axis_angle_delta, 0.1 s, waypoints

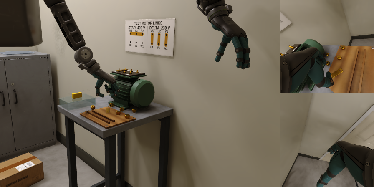R 629 -67 286, 3 3 -100, -7 -100 -3, 96, tips 15 -12 123, 21 106 124, 4 106 125, -13 107 122. L 394 419 64, 1 1 -100, -92 40 -1, 17, tips 18 -24 107, 17 -69 108, 6 -44 74, -10 -40 66. Base. Camera 31 -580 370, 46 85 -26, 88 -47 2

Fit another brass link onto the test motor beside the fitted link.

right position: 0.0 0.0 0.0
left position: 0.0 -0.1 -3.1; rotation: 0.35 0.35 -0.87 0.7; gripper: 1.8; thumb: 0.0 0.0 0.0; index: 0.0 -0.1 0.0; middle: 0.0 0.0 0.0; ring: 0.0 0.0 -0.1
base: 0.0 0.0 0.0
